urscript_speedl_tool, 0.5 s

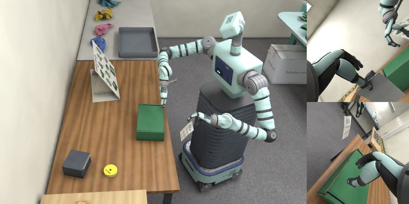R 108 1145 1337, -8 100 0, -4 0 -100, 44, tips 13 10 104, 17 68 105, 4 65 105. L 255 1109 1149, -82 57 -1, 57 82 1, 43, tips 13 6 104, 18 -48 106, 3 -50 106. Base. Camera 1292, 3 65 76, 100 -4 0

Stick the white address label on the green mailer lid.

speedl(in_tool([-0.045, -0.012, -0.014, 0.00, 0.05, 0.06]), a=5) # right
rq_move(154) # right
set_thumb([0.000, 0.007, 0.000]) # right
set_index([0.000, -0.005, 0.000]) # right
set_middle([0.000, -0.002, 0.000]) # right
speedl(in_tool([0.005, -0.009, 0.003, 0.01, 0.00, 0.00]), a=5) # left
rq_move(158) # left
set_thumb([0.000, -0.014, 0.002]) # left
set_index([-0.001, 0.013, -0.003]) # left
set_middle([0.000, 0.006, -0.003]) # left
set_base([0.000, 0.000, 0.000])
